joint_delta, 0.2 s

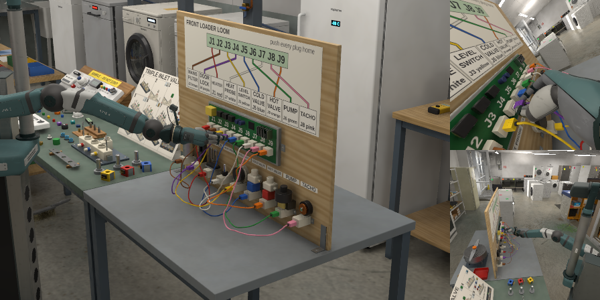R joints -83 69 45 -14 86, 137 900 259, -50 85 -18, 86 50 -4, 5, tips 14 32 124, 16 60 125, 6 45 64. Torso joints 668. Base. Camera 2385 907 995, -94 0 -33, 0 100 -1

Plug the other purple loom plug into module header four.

R498511493472522495t502514496i503485495m500500500 B500500500
